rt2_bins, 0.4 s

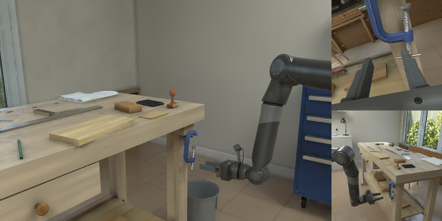R 409 -541 617, 75 -65 -6, -66 -75 -11, 45. Camera 711 609 1126, -11 -97 -22, -99 12 -1

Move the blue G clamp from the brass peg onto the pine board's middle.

0 146 119 125 110 94 130 150
